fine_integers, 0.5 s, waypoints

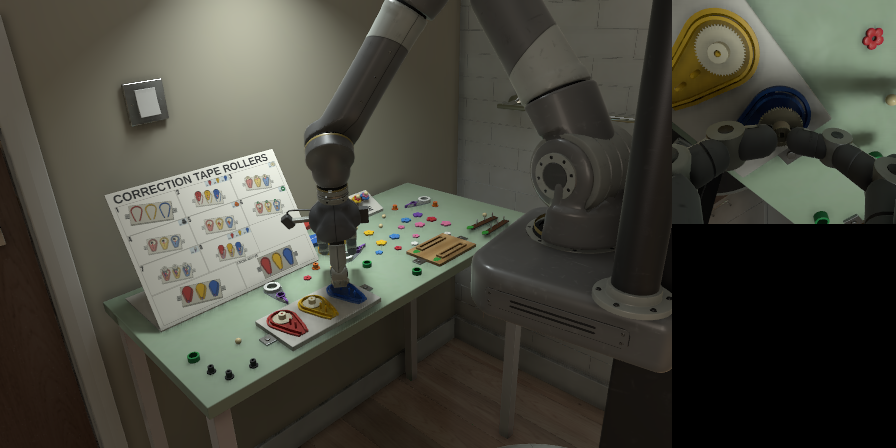R 477 99 44, 5 -7 -100, 67 -73 9, 6, tips 0 -18 158, 30 109 170, 0 12 160, -30 103 172. Base. Camera -177 801 569, 63 -67 -39, -75 -66 -7
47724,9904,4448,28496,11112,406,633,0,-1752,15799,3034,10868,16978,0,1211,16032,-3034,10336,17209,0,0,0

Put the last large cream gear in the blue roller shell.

47593,10005,4170,28518,11106,468,0,0,-1437,15627,3034,11283,16662,0,694,15758,-3034,10326,17217,7,0,0
